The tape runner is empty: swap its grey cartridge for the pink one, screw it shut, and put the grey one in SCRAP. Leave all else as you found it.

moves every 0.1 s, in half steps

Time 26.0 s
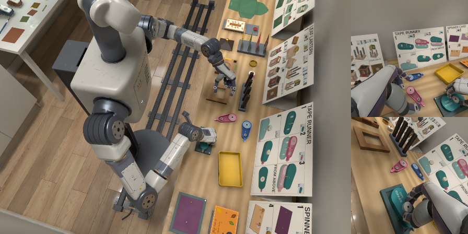C563 R539772358501600499591500541022t516528624i523565625m506565625r490540565l479539558e469733283 L560735406488583445403503525043t515493624i515414626m506456575r490460566l479461560e484717494

R499498498503386501500t500515496i499493498r500500497l501501497
R500500500503390501500m500492497r500500497
R502500499503394501500i499493498m500491497r500500497l500500498
R502498499501398502500r500500497l500500498
R502498499501400502500r500500497l500500498
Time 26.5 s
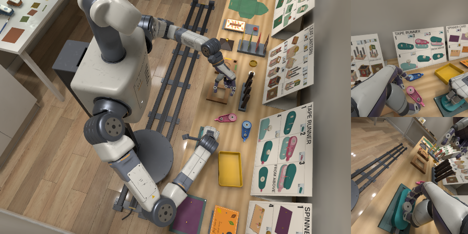C563 R539772358501600499521501598020t516529624i523564625m507564625r490540560l479540554e487713269 L560735406488583445403502525043t515493624i515414626m506456575r490460566l479461560e484717494

R502500499501396502500
R503500501501390502500m499492497r500501497l500501498
R501500502501386502500
R501500502501382502500
R501500502501380502500r499501499l500501499
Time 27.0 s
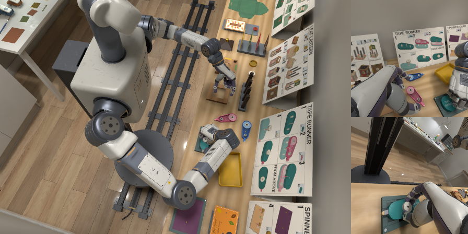C563 R540772358501600501432500573020t516529624i523564625m506564625r490541557l478541552e505708281 L560735406488583445403502525043t515493624i515414626m506456575r490460566l479461560e484717494

R502500504498380501500e573470594
R502498504498378501500e571460595
R501498502498392501500r500502499
R500498500498436501500
R500500500498474501500
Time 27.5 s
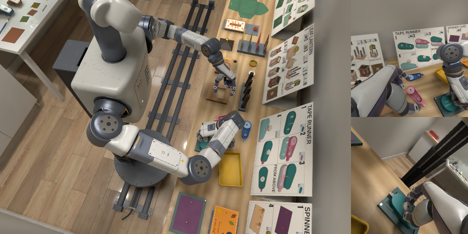C563 R540772358500600501400500502020t516529624i523564625m506564625r490543556l478542551e518701300 L560735406488583445403502525043t515493624i515414626m506456575r490460566l479461560e484717494

hold
hold
hold
R500498500500504500500t499512497i500494499
R500498500500514500500t499506499i500497499m500497499
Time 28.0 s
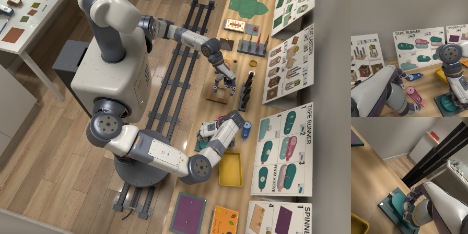C563 R540772358500600501400500503020t516529624i524564625m506564625r490543556l478542551e518701301 L560735406488583445403503525043t515493624i515414626m506456575r490460566l479461560e484717494

R500498500500540500500t500499500i500501500m500501500
R500498500500570500500t501498500i499503500m500503500e475510450
R499498498500596500500t501496500i499505500m500504500
R499496498500612500500t500494500i500506500m500506500r500499502l500499501
R497498499500618500500r500498506l500500503e434518407
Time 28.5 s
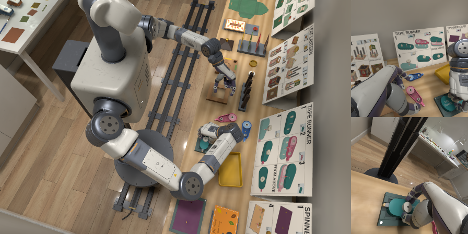C563 R540772358500600500427500568032t516523624i523570625m506570625r490542557l478541552e511704287 L560735406488583445403502525043t515493624i515414626m506456575r490460566l479461560e484717494

R500498500502620499500r500499504l500499504
R500500500502618499500r500497504
R498500501502614499500i500501500r500498504l501498504
R498500501502608499500e430520448
R498498501502602499500m501500500l501499503
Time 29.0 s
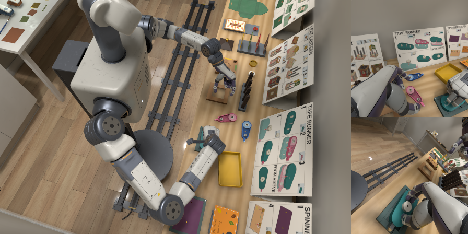C563 R540772358500600500516500599036t515521624i523572625m506572625r490539564l479539558e494708269 L560735406488583445403502525043t515493624i515414626m506456575r490460566l479461560e484717494

R498500501501598497500r500501502
R499498503501596497500
R499500503499600498500l500500501
R501500502499608498500
R501500502499616498500
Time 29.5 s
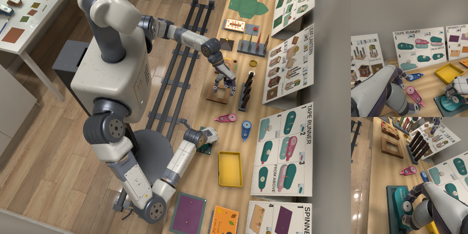C563 R539772358500600500587500550036t515521624i523572625m507572625r490540566l479539559e478722272 L560735406488583445403502525043t515493624i515414626m506456575r490460566l479461560e484717494

R501500502499618498500
R501500502497620499500
R501500502497622499500
R500498500497614499500e489548632
R498500501497576499500
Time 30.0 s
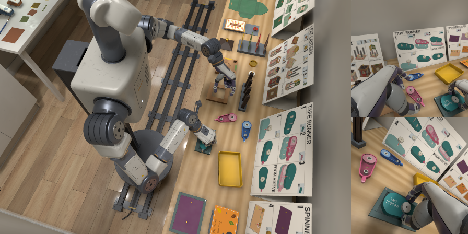C563 R540771358500600501589500454036t515521624i523572625m507572625r490540566l479539560e468740301 L560735406488583445403502525043t515493624i515414626m506456575r490460566l479461560e484717494

R498500501
hold
R499500498498500501500
hold
R501500502t500511500i500489500m500490500
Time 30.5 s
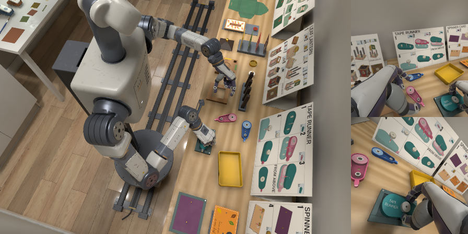C563 R539772358500600500586500449035t515521624i523572625m507572625r490540566l479539560e469741305 L560735406488583445403503525043t515493624i515414626m506456575r490460566l479461560e484717494

R502504504t500504500i500499500m500498500
Rt500503500i500497500m500497500
Rt500501500i500498500m500498500
R500502500500492500500t500508498i500494499m499494498r500500499l500500499
R500502500500482500500t501513496i499492498m499493497r500500497l501500497
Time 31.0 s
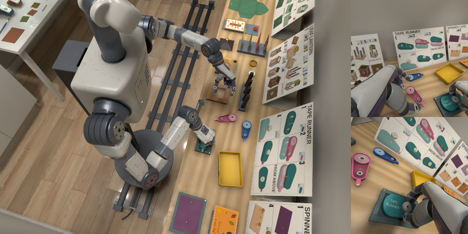C563 R540772358500600500587500451023t515527624i524565625m506565625r490540566l479539559e469741305 L560735406488583445403502525043t515493624i515414626m506456575r490460566l479461560e484717494

R500500500500466500500t501515496i499493498m499493497
R500500500500448500500i499493498r500500497l501501497
R500500500500426500500m500494498r500500497e510468414
R502500499500402500500l500500498
R501500497501388502500r500500497l500500498
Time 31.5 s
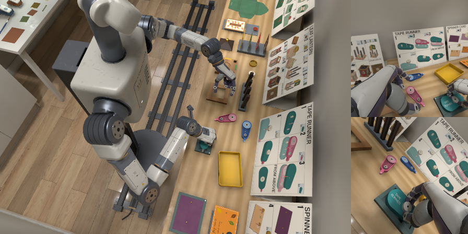C563 R540772359500600499599500511021t516529624i524565625m506564624r490540561l479540555e471735288 L560735406488583445403503525043t515493624i515414626m506456575r490460566l479461560e484717494

R499500498501382502500e542420389
R499500498503382501500r500501497l500501498
R500500500503386501500
R500500500503390501500
R500500500503398501500t500513496r500501499l500501498
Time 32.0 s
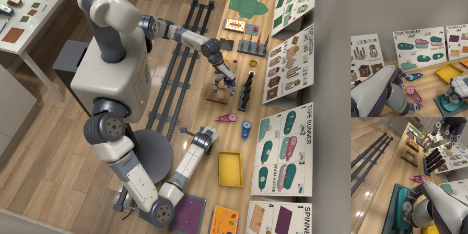C563 R540772358501600499546501589021t515529624i524565625m506564624r490541557l479541552e485714268 L560735406488583445403502525043t515493624i515414626m506456575r490460566l479461560e484717494

R499500498501404502500
R502500499501404502500
R502500499501402502500r499501499
R501500502501398502500
R501500502501388502500e569486570
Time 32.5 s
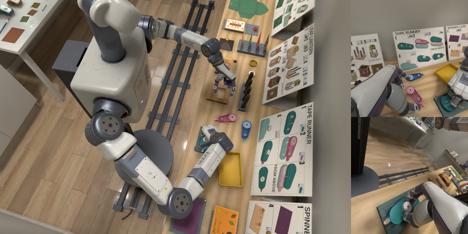C563 R540772358501600500462501593021t515529624i524565625m506564624r490542556l478542551e501705274 L560735406488583445403502525043t515493624i515414626m506456575r490460566l479461560e484717494

R501500502501382502500
R501500502501380502500
R498500501498380501500e563480596
R498500501498380501500e559470596
R500500500498400501500
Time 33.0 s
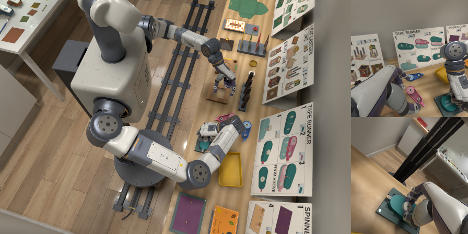C563 R540772358500600502401500516021t515529624i524564625m506564624r490542556l478542551e517700295 L560735406488583445403502525043t515493624i515414626m506456575r490460566l479461560e484717494

R501500502498446501500e525482546
R500500500498482501500
hold
hold
hold
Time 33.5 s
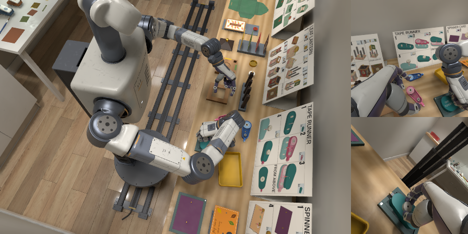C563 R540772358500600501400500501021t515529624i524564625m506564624r490542556l478542551e520698301 L560735406488583445403502525043t515493624i515414626m506456575r490460566l479461560e484717494

R500500500500502500500t501510498i499494499m500495499
R500500500500512500500t500504499i500498499m500498499
R500498500500540500500t500499500i500501500m500501500
R500498500499570498500t500497500i500503500m500503500
R499498498500596500500t501496500i500505500m500505500e461514423
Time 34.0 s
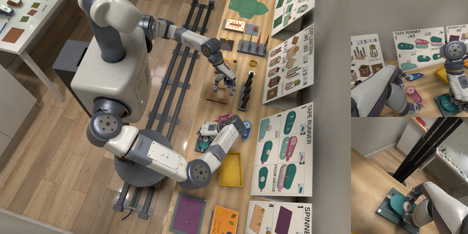C563 R540772358500600500406500534026t514526624i524567625m506567625r490542556l478542551e518699295 L560735406488583445403502525043t515493624i515414626m506456575r490460566l479461560e484717494

R497498499500610500500
R499498498500618500500t500497500i500503500m500503500r500499502l500499501
R497500499502618499500t500498500i500502500m500502500r501497503l501498505e435510409
R500498500502612499500t500498500i500502500m500502500r500499506l501498505
R500500500502604499500r500500504l501498504
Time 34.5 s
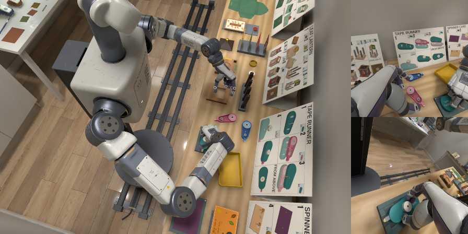C563 R540772358500600499477501597034t515522624i524571625m506572625r490540561l479539555e504702274 L560735406488583445403503525043t515493624i515414626m506456575r490460566l479461560e484717494

R498500501502596499500r500499503l500500504e440518450
R496500502502592499500r500500502e432540467
R496500502502590499500r500500502l500500502
R498500501499592498500r500500502l500500501e431560498
R501500502499594498500r500500502
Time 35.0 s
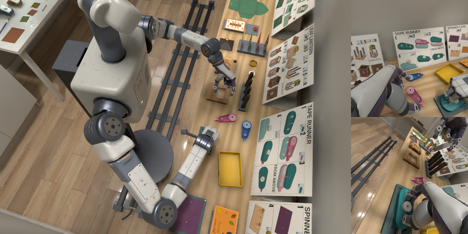C563 R539772358500600500555500584035t515522624i524572625m506572625r490540565l478539559e488711267 L560735406488583445403503525043t515493624i515414626m506456575r490460566l479461560e484717494

R501502502499604498500t500499501
R501500502499612498500
R501500502499618498500
R501500502497620499500e461584608
R500500500497622499500
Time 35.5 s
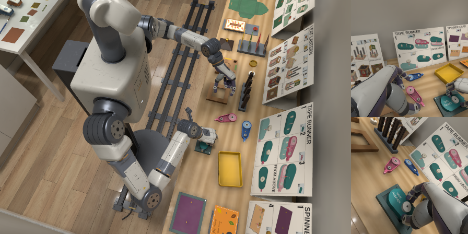C563 R540772358500600501600500502036t515521625i524572625m506572625r490540565l478539559e473732283 L560735406488583445403502525043t515493624i515414626m506456575r490460566l479461560e484717494

R501500502497622499500e487560636
R498500501496596500500
R498498501496550500500
R498500501
R500500500498502501500
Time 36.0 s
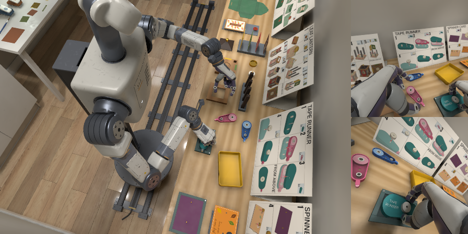C563 R539771358500600500586500449036t515521625i524572625m506572625r490540565l478539559e471740304 L560735406488583445403503525043t515493624i515414626m506456575r490460566l479461560e484717494

hold
Rt500506500i500495501m500495501
R501504502i500490501m500490501
R501506502t500506500i500495500m500495500
Rt500506499i500495499m500495499
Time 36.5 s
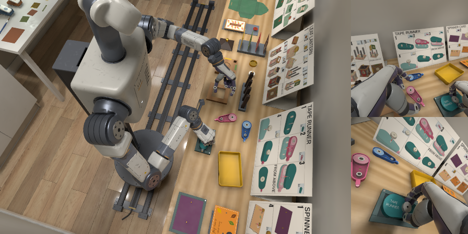C563 R540772359500600499586500449024t515526625i524565626m506565626r490540565l478539559e471740304 L560735406488583445403503525043t515493624i515414626m506456575r490460566l479461560e484717494

R498502501500498500500t501503499i500496499
R500502500500488500500t501509498i499493499m500495499r500501499l501500499
R500502500500474500500t501514496i498491498m500493497r500500497l501500497
R500502500500456500500t501516495i498491497m500493497
R500502500501438502500t501517495i499491497m500493497r500500497l501500497e506474427
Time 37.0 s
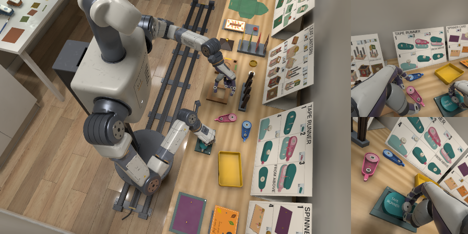C563 R540772359500600499595500470020t515528624i524563625m506563625r490540563l479539556e471739299 L560735406488583445403503525043t515493624i515414626m506456575r490460566l479461560e484717494

R500502500501414502500r500500497
R499500498501394502500l500501498e523438386
R499500498502384499500m500493498r500500497l500500498
R499502498503382501500
R497502499503386501500r500501497l500501498
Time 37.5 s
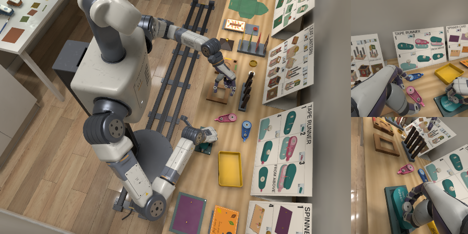C563 R540772359500600499581501559020t514528624i525563625m506563625r490540559l479539553e478724274 L560735406488583445403503525043t515493624i515414626m506456575r490460566l479461560e484717494

R497502499501392502500
R499502498501400502500
R499502498501404502500t503515496m500492497r499501499l500501499
R501502497501408502500e573436506
R501502497501406502500
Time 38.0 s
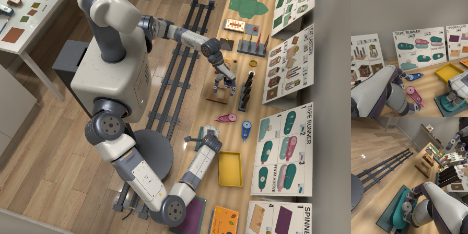C563 R540772358501600499509501600020t515528624i525563625m506563625r490541557l478541551e495705268 L560735406488583445403502525043t515493624i515414626m506456575r490460566l479461560e484717494

R501502497501406502500t502516496r500502499
R498502501501398502500
R499502503501390502500
R501502502498382501500
R501502502498378501500e565484596
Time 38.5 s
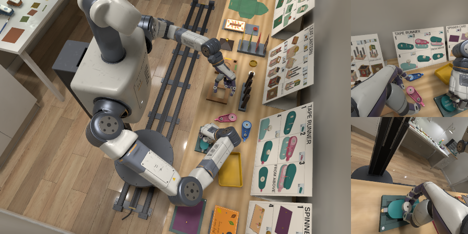C563 R540772358501600501425500567020t515528624i525563625m506563625r490543556l478542551e510702282 L560735406488583445403502525043t515493624i515414626m506456575r490460566l479461560e484717494

R501502502498380501500
R500502500498380501500
R500500500498408501500e539482577
R503500501498452501500
R502502499
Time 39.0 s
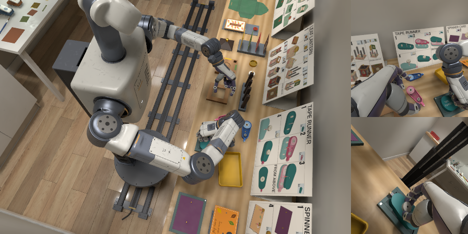C563 R540772359500600501400500501020t516528624i525563625m506563625r490543556l478542551e520697301 L560735406488583445403502525043t515493624i515414626m506456575r490460566l479461560e484717494

hold
hold
R500502500498504501500t501512497i498494498m500495498
R500500500498512501500t500503500i500498500m500499500
R500500500500540500500t500499500i500501500m500501500
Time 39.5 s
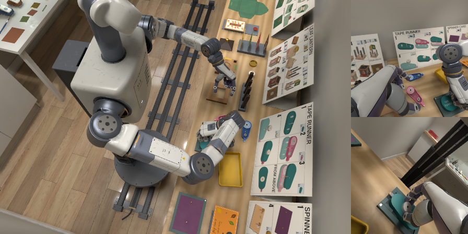C563 R540772359500600500400500507022t515527625i525564626m506564625r490543556l478542551e520698301 L560735406488583445403503525043t515493624i515414626m506456575r490460566l479461560e484717494

R500498500500570500500t501497500i500503500m500503500
R499498498500596500500t501495500i500507500m500506500e461514423
R499498498500610500500t500493500i500509500m500508500r500499502l500499504
R500498500502616499500t500497500i500506500r500498506l500499503
R500498500502616499500i499502500m500503500r500499504l501498506e435510409
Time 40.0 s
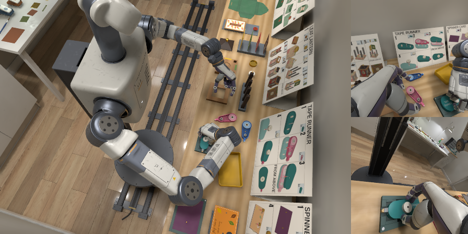C563 R540772358500600500442500582037t515521625i524573626m506572625r490541560l478540554e510702283 L560735406488583445403503525043t515493624i515414626m506456575r490460566l479461560e484717494

R500498500501616497500r500497504l501499504
R498500501502610499500r500498504l500500503
R496500502502604499500l500500502e423536451
R499498503502600499500e413564473
R498500501499598498500r500501501e415572492
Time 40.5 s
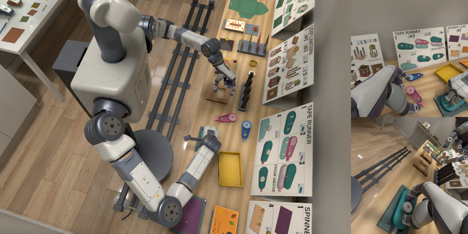C563 R539772358499600500530500595036t515521625i524572626m506573625r490539564l478539559e492708268 L560735406488583445403502525043t515493624i515414626m506456575r490460566l479461560e484717494

R500500500499598498500r500501501
R501500502499598498500r500501501
R502500504501604497500
R501500502499614498500r500500501
R503498501499620498500
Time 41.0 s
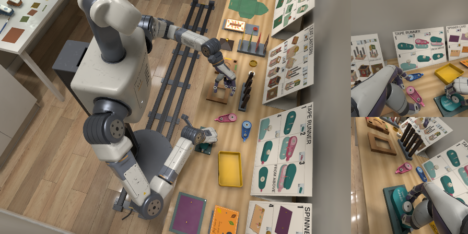C563 R539772358499600501594501534036t515521625i524572626m506573625r490540566l478539559e475727276 L560735406488583445403502525043t515493624i515414626m506456575r490460566l479461560e484717494

R503498501497622499500
R501498502497622499500e476566632
R500500500497616499500
R498498501496580500500
R498500501496534500500
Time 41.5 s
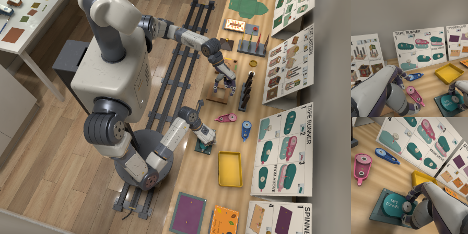C563 R539772358499600501587501450036t515521625i524572626m506573625r490540566l478539559e468741304 L560735406488583445403502525043t515493624i515414626m506456575r490460566l479461560e484717494

R500498500
hold
hold
R501502502t500511500i500494500m500489500
R501504502500502500500
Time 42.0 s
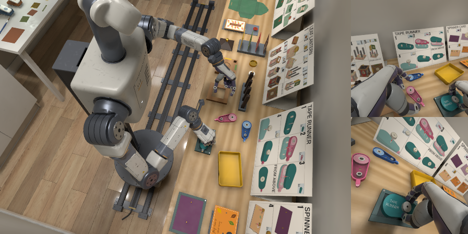C563 R540772358500600500587500450026t515526625i524569626m506567626r490540566l478539559e469741306 L560735406488583445403503525043t515493624i515414626m506456575r490460566l479461560e484717494

Rt500505500i500494500m500494500
R500502500500498500500t500500499i500494499m500499499
R500502500500488500500t500505498i500498499m500496498
R500502500500476500500t501512497i499497499m500493498r500500498l501500498
R500500500500458500500t501514497i499497499r500500497e505486447
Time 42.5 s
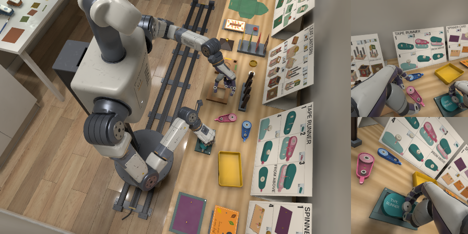C563 R540772359500600500591500459022t516528624i523565625m506564625r490540565l479539558e468741304 L560735406488583445403503525043t515493624i515414626m506456575r490460566l479461560e484717494

R500500500500438500500i499496499r500500497l501500497
R502502499500414500500t500513496i500494498m500493497r500500497
R502502499502394499500t500515496r500500497l500500498e522442385
R500500500503384501500t500517495i499493498m499492497r500500497l500500498
R500500500503382501500r500500497l500501498
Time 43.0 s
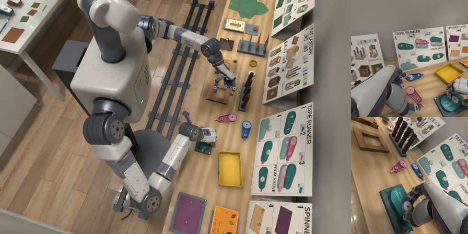C563 R540772358500600499592500540021t516529624i524565625m506564625r490540560l479540554e473730280 L560735406488583445403503525043t515493624i515414626m506456575r490460566l479461560e484717494

R500502500501384502500r500501497l500501498
R500502500501388502500l500501498
R499502498503396501500
R499500498503400501500r500501498l500501498e577422487
R499502498501404502500
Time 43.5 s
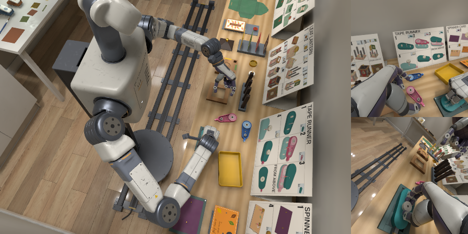C563 R540772358501600499522500597020t516529624i523566625m505564625r490541557l478541551e491709267 L560735406488583445403503525043t515493624i515414626m506456575r490460566l479461560e484717494

R502502499501402502500t499515495
R501500502501400502500r499501499
R501500502501394502500
R501502502501386502500
R501500502501382502500
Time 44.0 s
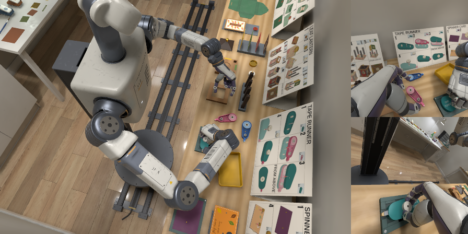C563 R540772358500600501436499577020t516529624i523565625m505564625r490542556l478542551e506704280 L560735406488583445403502525043t515493624i515414626m506456575r490460566l479461560e484717494

R498500501498380501500e567480595
R498502501497380499500
R500500500497384499500e557466593
R500500500498422501500
R500500500496466502500
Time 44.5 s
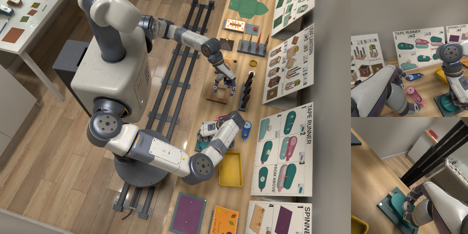C563 R540772359500600501400500502020t516529624i523565625m505564625r490542556l478542551e520698300 L560735406488583445403502525043t515493624i515414626m506456575r490460566l479461560e484717494

Rt498515496m501492497r500501500
hold
hold
hold
R500500500500504500500t500509498i500497499m500496498
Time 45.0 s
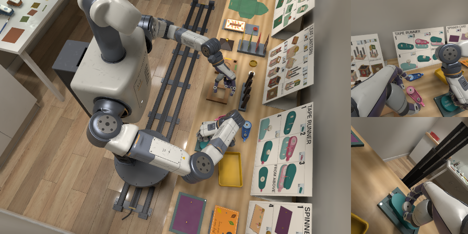C563 R540772358499600500400499501021t514529624i523565625m507564625r490543556l478542551e520698301 L560735406488583445403503525043t515493624i515414626m506456575r490460566l479461560e484717494

R500500500500512500500t500501500i500499500m500499500
R500500500500540500500t500498500i500502500m500502500
R500498500500570500500t500496500i500504500m500504500e477508445
R499498498500596500500t500494500i500507500m500508500r500499502l500499501
R499498498502610499500t501495500r500497503l500499504
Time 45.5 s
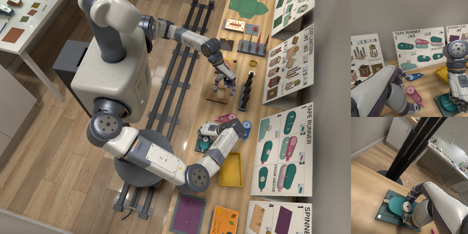C563 R540772358500600500414500552033t514523624i524571625m507571626r490542557l478541552e516700292 L560735406488583445403502525043t515493624i515414626m506456575r490460566l479461560e484717494

R499498498502618499500i500502500m500504500r500498506l500499503e437514404
R499498498502618499500l501499505
R500498500502610499500i500500501r500500503
R498500501500606500500r500500502l500500503
R497500503500602500500m499499500r500500502l500500502e439516448
